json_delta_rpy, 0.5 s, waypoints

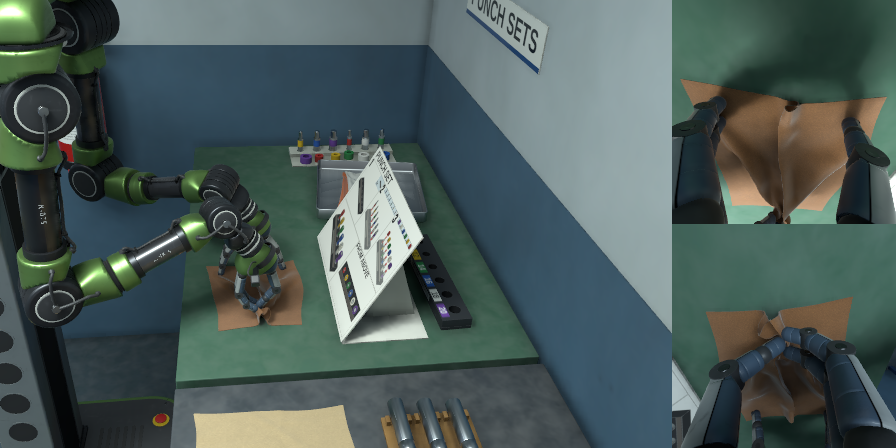R 427 -115 862, -1 0 -100, -100 -2 1, 0, tips 0 -7 143, 12 6 144, -12 6 144. L 423 64 837, -2 0 -100, 100 1 -2, 126, tips 0 75 146, 12 -70 148, -12 -73 147. Base. Camera 380 -1304 1798, 15 84 -52, 99 -15 4

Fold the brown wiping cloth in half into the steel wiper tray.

{"right": {"position": {"x": 0.3, "y": 0.6, "z": -10.3}, "thumb": {"thumb_x": 0.0, "thumb_y": 15.8, "thumb_z": -8.3}, "index": {"index_x": 0.0, "index_y": -12.9, "index_z": -6.0}, "middle": {"middle_x": 0.0, "middle_y": -11.4, "middle_z": -5.2}}, "left": {"position": {"x": -0.7, "y": -0.1, "z": -1.0}, "rotation": {"roll": 0.0, "pitch": 1.5, "yaw": 0.0}, "thumb": {"thumb_x": 0.0, "thumb_y": -0.1, "thumb_z": -0.2}, "index": {"index_x": 0.0, "index_y": -3.5, "index_z": -1.0}, "middle": {"middle_x": 0.0, "middle_y": -1.1, "middle_z": 0.1}}}
